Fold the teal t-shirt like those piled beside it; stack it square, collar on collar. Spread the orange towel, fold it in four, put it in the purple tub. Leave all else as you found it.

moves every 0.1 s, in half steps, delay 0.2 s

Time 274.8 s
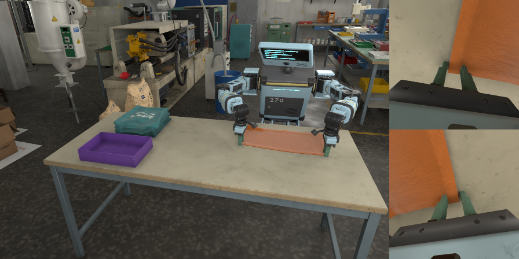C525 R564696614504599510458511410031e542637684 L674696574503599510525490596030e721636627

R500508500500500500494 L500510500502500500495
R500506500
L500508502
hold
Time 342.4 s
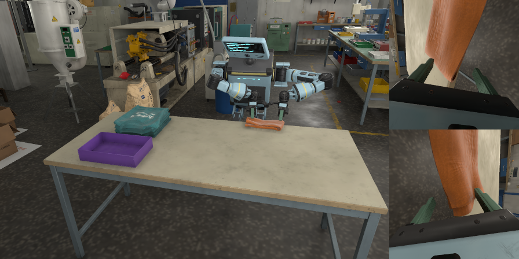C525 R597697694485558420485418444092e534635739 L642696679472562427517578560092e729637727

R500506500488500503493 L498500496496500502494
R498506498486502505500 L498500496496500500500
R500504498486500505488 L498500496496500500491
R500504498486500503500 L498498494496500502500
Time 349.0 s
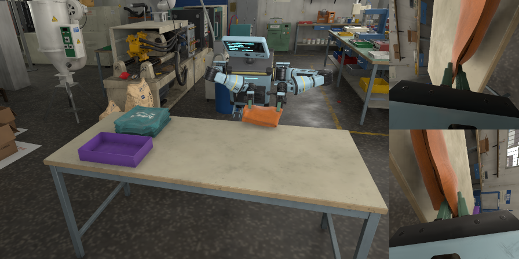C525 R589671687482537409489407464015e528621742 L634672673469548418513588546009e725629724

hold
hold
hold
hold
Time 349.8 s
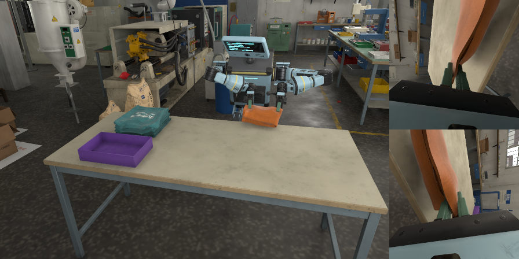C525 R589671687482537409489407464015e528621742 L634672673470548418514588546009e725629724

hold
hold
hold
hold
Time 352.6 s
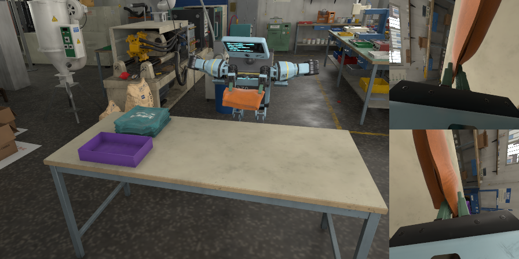C525 R552636677482542411489409460015e496605766 L597636664469542415512591541009e691608711

R492496500
hold
hold
L500500500498500500500
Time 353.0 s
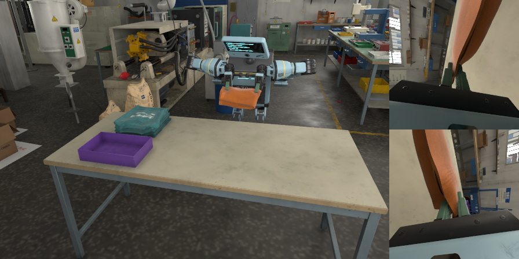C525 R549635676482542411489409460015e494605767 L594635663469542415511591540009e688608711

B500499500
B501497500
B502495500
B504493500
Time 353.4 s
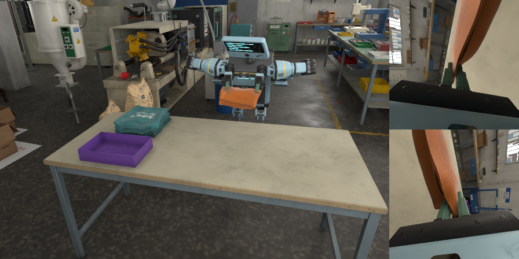C525 R548635676482542411489409460015e493605767 L594635663469542415512591540009e687608711

B505491500
B505488500
B506486500
B507484500
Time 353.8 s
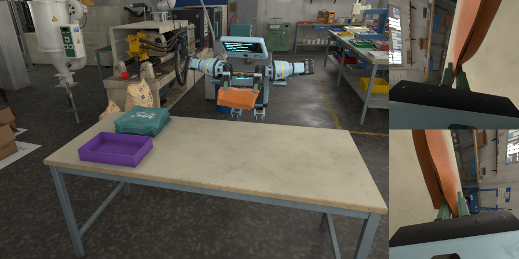C525 R544635675482542411489409460015e489605766 L589635662469542415512591540009e683608710

B508482500
B509480500
B510479500
B511476500
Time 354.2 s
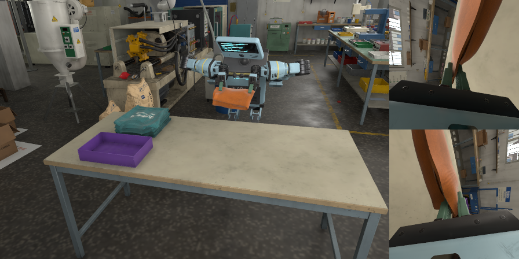C525 R536635674482542411489409460015e481605765 L581635661469542415512591540009e675608709

B512474500
B512473500
B513472500
B513470500
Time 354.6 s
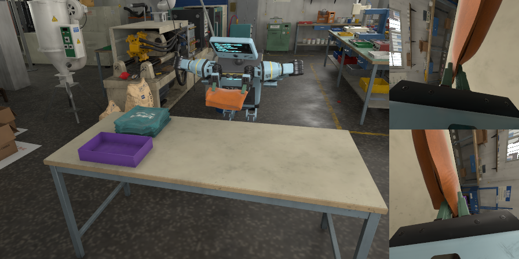C525 R522635672482542411489409460015e469605763 L567635659469542415512591540009e663608707

B514468500
B515467500
B516466500
B516465500
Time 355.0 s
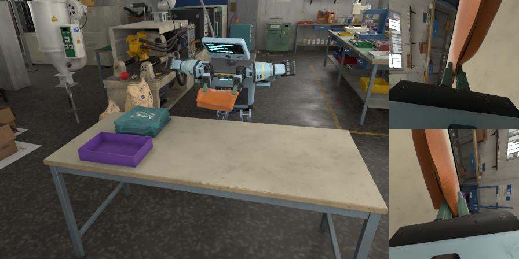C525 R506635670482542411489409460015e454605761 L552635657469542415512591540009e648608704

B516464500
R500500500 B517462500
B517462500
B518461500
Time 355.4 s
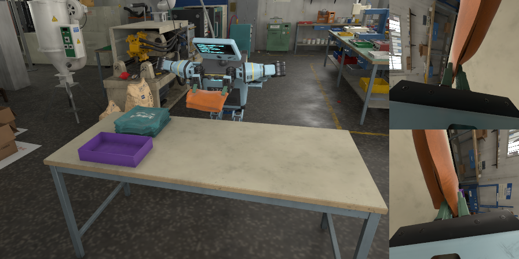C525 R491635668482542411489409460015e437605758 L537635655469542415512591540009e630608702

B518461500
B518460500
B518460500
B518460500
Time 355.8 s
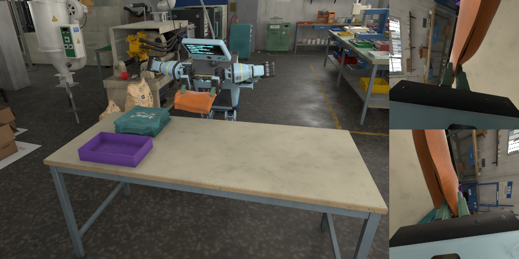C525 R470635664482542411489409460015e418605755 L516635651469542415512591540009e612608699

B518460500
B518460500
B518460500
B518461500
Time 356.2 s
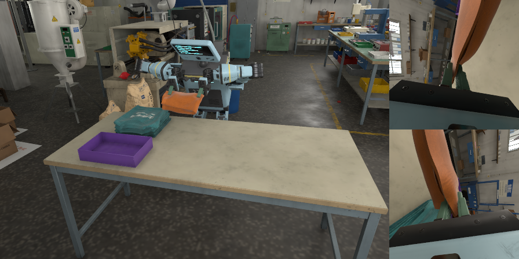C525 R451635661482542411489409460015e399605753 L496635648469542415512591540009e593608696

B517462500
B517461500
B517462500
B517463500
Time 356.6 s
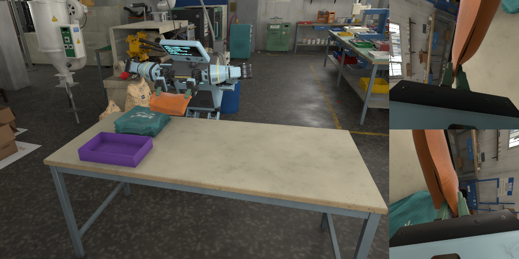C525 R435635659482542411489409460015e380605750 L480635646469542415512591540009e574608693

B516464500
B515466500
B515467500
B515467500
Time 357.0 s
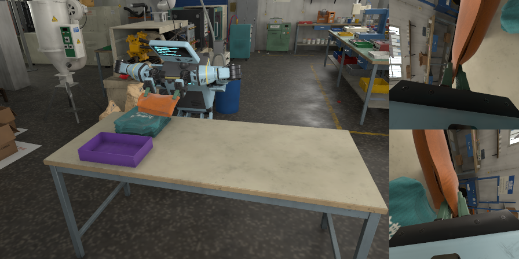C525 R417635656482542411489409460015e363605747 L463635643469542415512591540009e557608691

B515468500
B514470500
B513472500
B511474500
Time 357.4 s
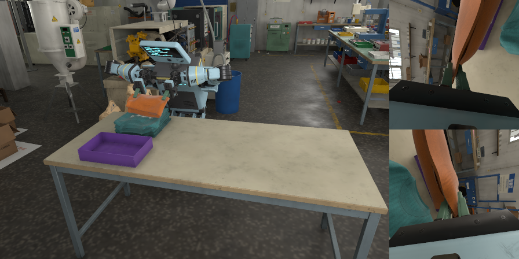C525 R402635654482542411489409460015e348605745 L448635641469542415512591540009e541608688

B511476500
B510477500
B509479500
B508481500
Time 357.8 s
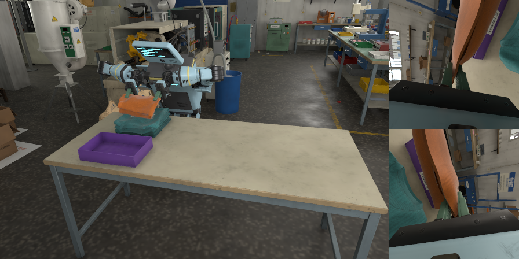C525 R389635652482542411489409460015e336605743 L434635639469542415512591540009e530608687

B508483500
B507485500
B506487500
B505490500
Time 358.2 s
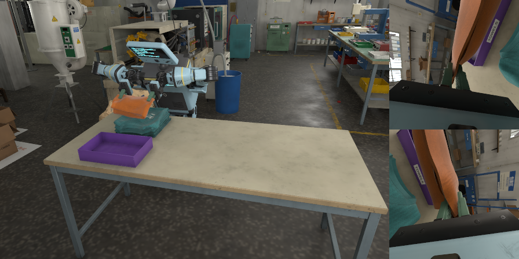C525 R381635651482542411489409460015e327605742 L427635638469542415512591540009e521608685

B504492500
B503494500
B502496500
hold
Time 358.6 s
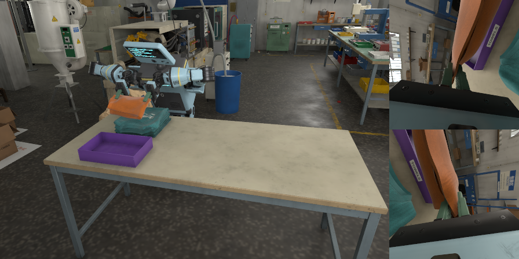C525 R378635650482542411489409460015e323605741 L423635637469542415512591540009e517608685

hold
hold
hold
R495500484 L495500484
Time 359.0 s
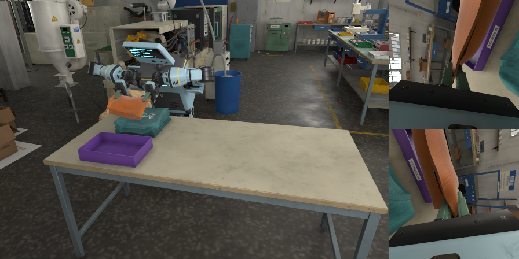C525 R378635650482542411489409460015e323605741 L423635637469542415512591540009e517608685

R490500467498500500500 L490500465
R488500459 L488500455496500502500
R488500457 L486498455
R486498453498500500500 L486498453496500502500
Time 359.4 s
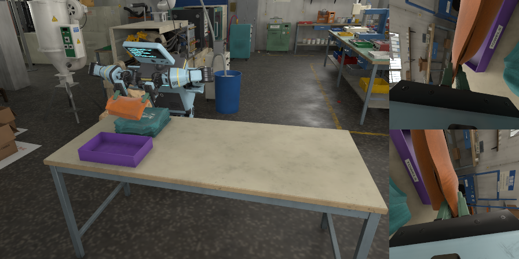C525 R376635645482541411489409460015e324607739 L421635631469541414511591540009e515609684

R486498451496500502500e513506487 L485498449e480506493
R485500449e515504485 L483498447496500502500e478504495
R485500447498500500500e515508483 L483498445
R485500447496500500500e515514481 L485500443496500502500
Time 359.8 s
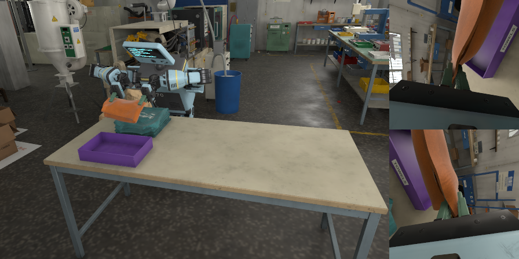C525 R373635634481540410490408462015e327608736 L418635620468540414511592538009e511611682

R485498445e517510483 L483500443
R483502443 L483500443496500502500
R483502443498500500500 L483502443494500502500
R483508441496500500500 L483508439
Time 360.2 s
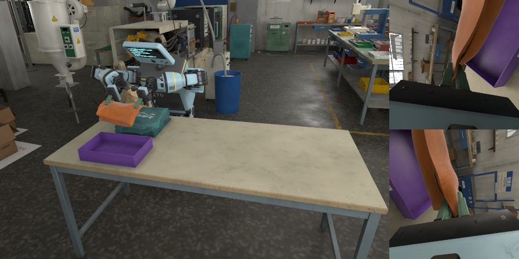C525 R369635621481538410490408463015e331611731 L415635607468538413510592537009e504613681

R481514437496500502500 L481514435496500502500
R481522437496500502500 L481520439496500502500
R483526441 L483524443e454520498
R485530449496500500500 L485528447496500502500
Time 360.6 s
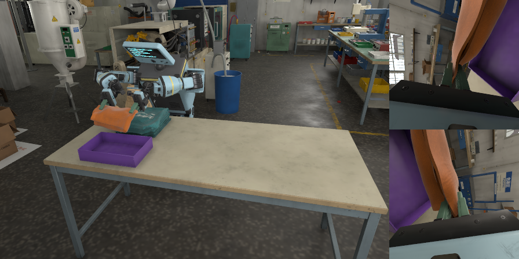C525 R366638608481536409490407465015e337616725 L411638594468536412510593535009e495619679

R486530455 L486530453496500502500
R490534461500500500500e533522480 L488536461498500500500
R492538470502500500500 L492536470500500500500
R493542476504500500500 L493540476502500500500
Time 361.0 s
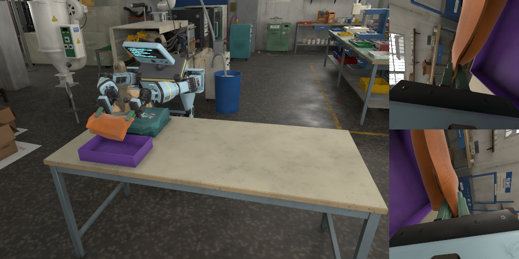C525 R363645597481535408490406466015e345622720 L408645583468535412510594534009e486624679

R493548478504500498500 L493546478504500498500
R493548480504500498500 L493548480504500498500
R493550484504500498500 L495548484
R497548490504500498500 L497546488502500500500
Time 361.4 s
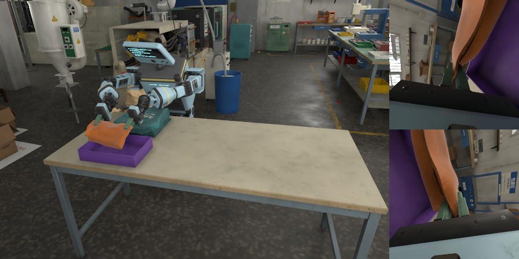C525 R361655592482538409490408463015e351629716 L406655578468538413511592537009e478631680

R498542492 L496542492502500500500
R500526496502500500500 L498526494502500500500
hold
hold
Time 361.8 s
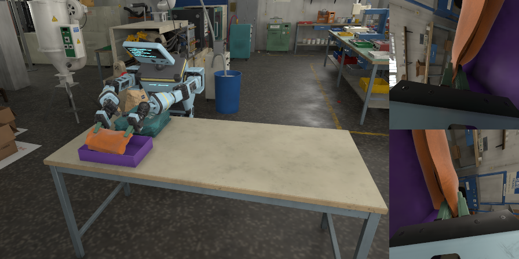C525 R361664590482540410489409461015e354634715 L406664576468540414511592539009e474636681

hold
L502500500
hold
hold
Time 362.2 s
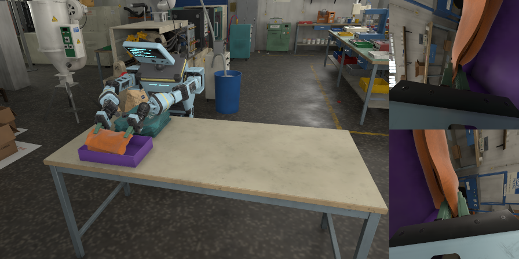C525 R361664590482540410489409461015e354634715 L406664576468540414511591539009e474636681

hold
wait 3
R500508504504500498500 L500508504504500498500
R502518508508502496500 L502516508508500496500
R501522512510502497500 L501520510510498497500
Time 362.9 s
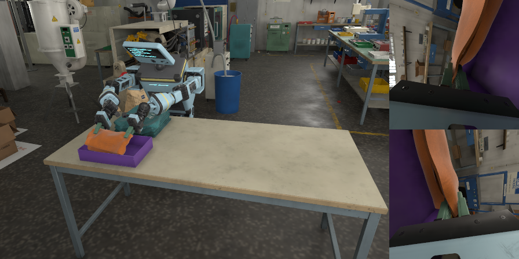C525 R361664591482541411489409460015e354634715 L406664577468542415511591540009e474636681

R503522514512500497500 L503522512512498497500
R503520516514500497500 L503522516512500495500
R505520518514500495500 L507520518514500495500
R507516520516500495500e494488504 L507518520516500495500
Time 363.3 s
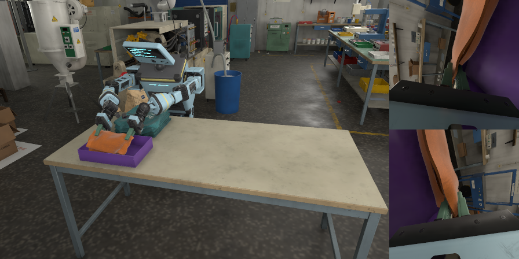C525 R361669594483549415486413452015e353634715 L406669579470549418514587547009e475636681

R507516524516500495500 L507516524516500495500
R509514526516500495500 L509514526516500495500
R507516528518500495500 L509514526516500495500
R509516528518500495500 L507516528518500495500e510488499
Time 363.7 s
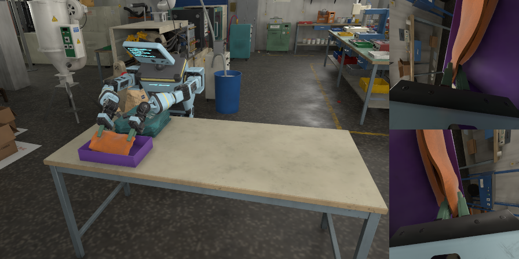C525 R363673599485559421483420443015e351632716 L408673584472559424516581557009e478635680

R509516526516500495500 L509518528518500495500
R507516526516500495500 L509518526516500495500
R507518524516500495500 L509518526516500495500
R507518524516500495500 L507518524516500495500
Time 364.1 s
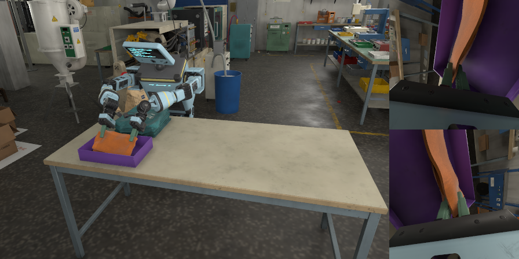C525 R364676605487569429481428434015e348632717 L410676590474569432519573566009e480634679

R507518524514500497500 L507518524516500495500
R507518522512500497500 L507516522514500497500
R507518520512500497500 L507516520514500497500
R505516518512500497500 L507516518512500497500
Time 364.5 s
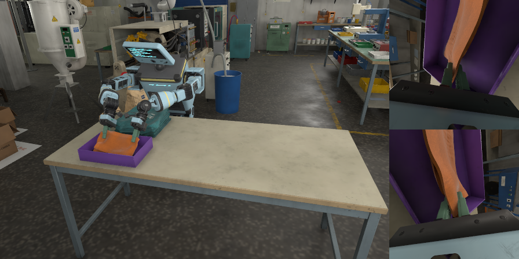C525 R366680610489576436479436427015e347632718 L411680596476576440521564574009e482634679

R505512516512500497500 L503514516510500497500
R501508510 L503508510
L500504504504500498500
hold
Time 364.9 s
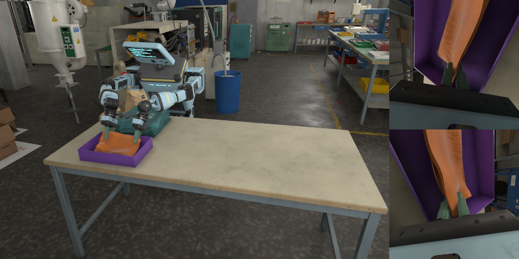C525 R367683613490581442477441422015e347633718 L412683599478581445522559578009e482634679

hold
L502500500
hold
R502502502504500498500 L502502504504500500500
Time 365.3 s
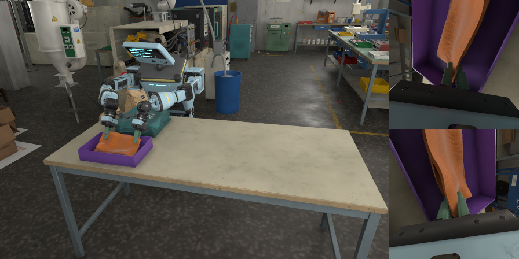C525 R367683613490581442477441422015e347633718 L412683599478581446522558578009e482635679

R504506506508500496500 L502506508508500498500
R503510510510500497500 L503510510510500497500
R503510512512498497500 L503510510512502497500
R503510510512498497500 L503510510512502497500
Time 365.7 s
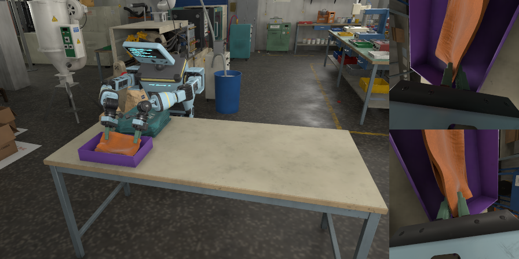C525 R367684614492584446477445420015e348633717 L412684600479583449523555581009e481635679

R504508508510500497500 L503508510510500499500
R504506506 L502504508508500498500
R500502504502500500500
Re502492498
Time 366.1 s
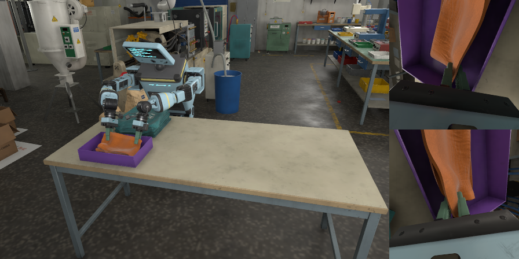C525 R368686616494587451476451416015e349634717 L413686602480587455524549584009e480636680

hold
hold
R500502500502500500512 L500502500500500500515
R500500500500500500500
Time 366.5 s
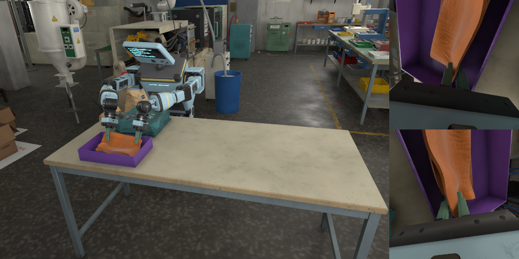C525 R368686616494587451476451416015e349633717 L413686602480587456524548584012e479635680

hold
hold
hold
hold
